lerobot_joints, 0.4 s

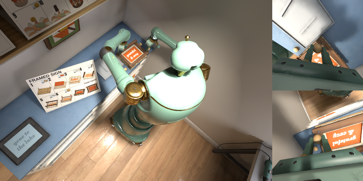R joints 57 28 -56 83 95 -120 -116, 522 -192 870, 0 0 -100, -33 94 0, 27. L joints 86 12 -103 65 112 -86 138, 550 76 870, 0 0 -100, 85 -52 0, 27. Torso joints 348. Base. Camera -138 515 1986, 25 -35 -90, -37 -89 24
{"right_j1.pos": 57.2, "right_j2.pos": 28.1, "right_j3.pos": -55.7, "right_j4.pos": 83.1, "right_j5.pos": 95.3, "right_j6.pos": -120.0, "right_j7.pos": -116.3, "right_grip.pos": 24, "left_j1.pos": 86.2, "left_j2.pos": 12.5, "left_j3.pos": -102.6, "left_j4.pos": 64.8, "left_j5.pos": 112.1, "left_j6.pos": -86.0, "left_j7.pos": 137.5, "left_grip.pos": 24, "t1.pos": 348.4, "forward.pos": 0.0, "left.pos": 0.0, "turn_left.pos": 0.0}

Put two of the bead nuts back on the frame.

{"right_j1.pos": 55.0, "right_j2.pos": 27.6, "right_j3.pos": -54.0, "right_j4.pos": 84.3, "right_j5.pos": 94.2, "right_j6.pos": -121.2, "right_j7.pos": -148.8, "right_grip.pos": 0, "left_j1.pos": 85.0, "left_j2.pos": 8.4, "left_j3.pos": -102.9, "left_j4.pos": 55.4, "left_j5.pos": 113.2, "left_j6.pos": -84.8, "left_j7.pos": 146.7, "left_grip.pos": 0, "t1.pos": 347.9, "forward.pos": 0.0, "left.pos": 0.0, "turn_left.pos": 0.0}
